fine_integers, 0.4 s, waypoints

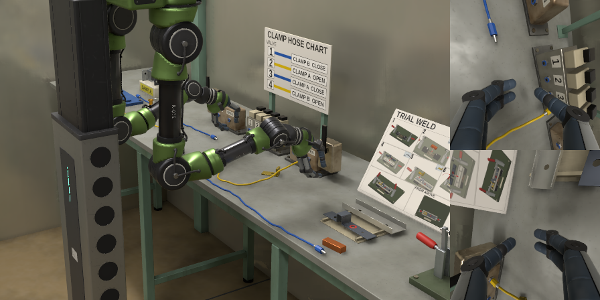R 564 -265 106, 54 -11 -84, -82 -32 -48, 29, tips 0 -24 145, 12 23 147, -12 22 146. L 565 287 106, 53 12 -84, 82 -29 49, 29, tips 0 24 145, 12 -23 146, -12 -23 147. Base. Camera -811 -1979 976, 48 81 -35, 86 -51 0
56386,-26475,10631,-22535,16667,-7616,2911,0,-2361,14544,1151,2289,14692,-1151,2232,14625,56481,28699,10603,22240,16995,7558,2912,0,2370,14525,1151,-2252,14615,-1152,-2251,14662,0,0,0

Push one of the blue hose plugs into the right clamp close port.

56331,-26295,10606,-22541,16669,-7598,2851,0,-2327,14548,1151,2277,14698,-1152,2242,14620,56521,28881,10523,22227,16990,7531,2955,0,2410,14475,1151,-2285,14621,-1151,-2279,14654,-167,4503,-3
